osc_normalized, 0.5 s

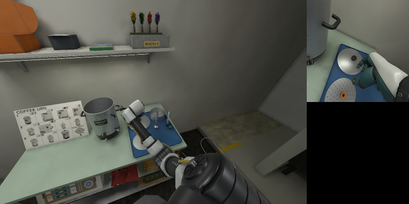R 537 -389 182, 2 7 -100, 72 -69 -4, 19, tips 15 23 125, 15 71 126, 7 44 74, -10 40 66, -21 39 59. Base. Head -46 35. Camera 61 -69 747, 56 -59 -58, -72 -69 1

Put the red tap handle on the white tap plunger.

[0.000, 0.000, 0.000, 0.000, 0.000, 0.000, 0.61, 0.000, 0.000, 0.000, 0.000, 0.000, 0.000, 0.000, 0.000, 0.000, 0.000, 0.000, 0.000, 0.000, 0.000, 0.000, 0.045, -0.581, 0.000, 0.000, 0.000]
